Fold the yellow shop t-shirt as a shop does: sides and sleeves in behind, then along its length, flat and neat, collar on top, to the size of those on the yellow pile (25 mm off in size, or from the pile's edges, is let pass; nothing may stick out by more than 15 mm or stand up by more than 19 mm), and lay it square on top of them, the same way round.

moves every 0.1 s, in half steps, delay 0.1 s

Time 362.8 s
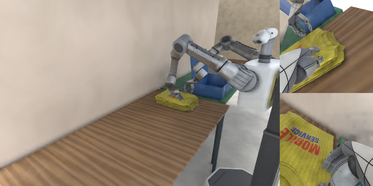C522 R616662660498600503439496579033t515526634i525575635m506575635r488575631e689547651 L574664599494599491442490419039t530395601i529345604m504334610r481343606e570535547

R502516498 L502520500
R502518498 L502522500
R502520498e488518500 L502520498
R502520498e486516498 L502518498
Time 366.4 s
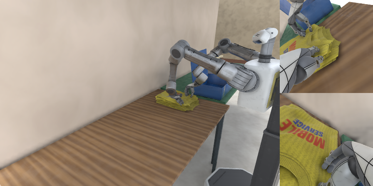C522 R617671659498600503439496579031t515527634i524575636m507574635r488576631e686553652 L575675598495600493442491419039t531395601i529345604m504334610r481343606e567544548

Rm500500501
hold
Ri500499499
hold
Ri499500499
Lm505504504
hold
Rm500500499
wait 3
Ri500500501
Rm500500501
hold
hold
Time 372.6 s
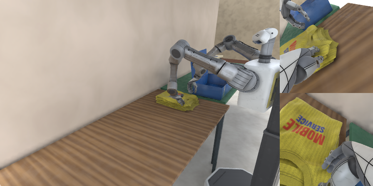C522 R624659653517596479441527576032t515527634i525575635m507575635r488575631e697547655 L577675596495600493442491419039t531395601i529345604m505334611r481343606e566544547

hold
hold
R509508495
R513516492 Lm504503503
R514522490
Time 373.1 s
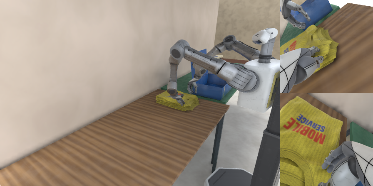C522 R625660653517596478441528576032t515527634i525575635m507575635r488575631e697547655 L577675596495600493442491419039t531395601i529345604m505334610r481343606e566544547

R511526492
R509526493
R505524495
R503520496e488514500
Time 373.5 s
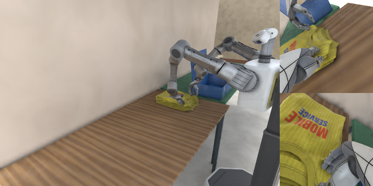C522 R627666652517596478441528576032t515527634i525575635m507575635r488575631e696550656 L577675596495600493442491419039t531395601i529345604m505334610r481343606e566544547

R503514496e490514500
R502508498e494510501
R505506497e496508501
R507504497e500506502 L507502497
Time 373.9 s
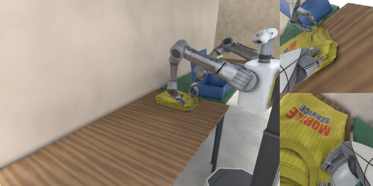C522 R628669651517596478441528576032t515527634i525574635m507575635r488575631e694552656 L577675596495600493442491419039t531395601i529345604m505334610r481343606e566544547

R509502495e502506502 L507500497
R511500496r501501500e504504503 L508500499
R511502496m500501501e498502500 L508502499
R511502494i500501501e498502500 L509502497
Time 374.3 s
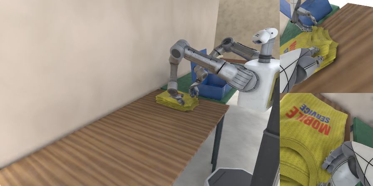C522 R628669651517596479441527576032t515527634i525575635m507575635r488575631e695551656 L578675596495600493442491419039t531395601i529345604m505334610r481343606e566543547

R511500494 L509500497
R511502494
R511502496i499499500m499500500r499500500 L508502499
R513502496 L508502499
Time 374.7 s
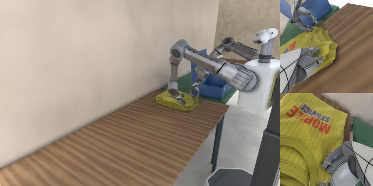C522 R630669650517596479441527576033t515526634i525576636m507576636r489576631e695550655 L579675596495600493442491419039t531395601i529345604m505335610r481343606e566543547

R513502494m499499500 L509502497
R511502494 L509500497
R511502494 L508500499m504503503
Ri500499499 L508502499
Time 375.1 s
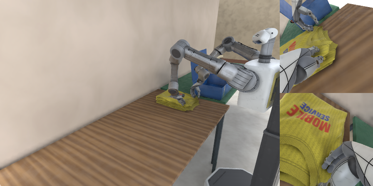C522 R631669650517596479441527576032t515526634i524575636m506575635r488576631e696550656 L579675596495600493442491419039t531395601i529345604m505335610r481343606e566543547

Rm501500500
hold
Lm504502502
Ri501501500
L504500499
R502494498i501501501 L504494499
